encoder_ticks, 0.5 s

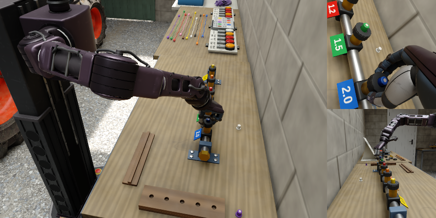R joints 101 32 -124 96 77 -28 31, 549 -46 952, 0 -1 -100, 72 69 -1, 30, tips 12 17 104, 20 59 105, 6 60 106, -8 34 55, -18 33 49. Torso joints 702. Base. Camera 532 -716 1495, -16 78 -60, 98 21 0
3199,2409,642,3136,2927,1730,2396,30,12,17,104,20,59,105,6,60,106,-8,34,55,-18,33,49,702,0,0,2048

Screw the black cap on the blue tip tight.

3121,2328,769,3194,2628,1232,3195,13,13,26,103,20,55,105,5,53,104,-8,34,51,-18,33,46,701,0,0,2048
